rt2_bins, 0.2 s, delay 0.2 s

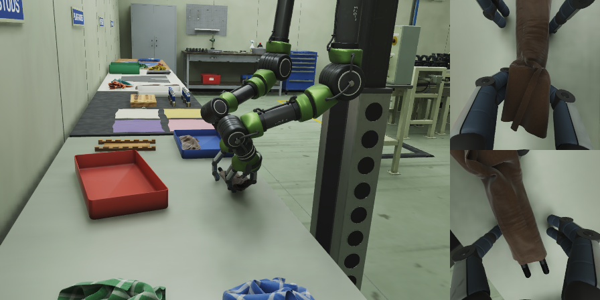R 327 14 839, 6 10 -99, 97 -22 4, 72, tips 0 -45 145, 12 44 146, -12 44 147. L 328 116 844, 10 -47 -88, -99 6 -14, 6, tips 0 12 146, 12 -11 147, -12 -10 146. Base. Camera 637 1257 1316, -22 -93 -29, -98 21 4

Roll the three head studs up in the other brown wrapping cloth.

0 126 125 132 134 126 128 109 128 128 128 128 128 128 128 128 128 128 128 129 127 134 130 162 128 147 129 128 111 130 128 109 128 128 128 128
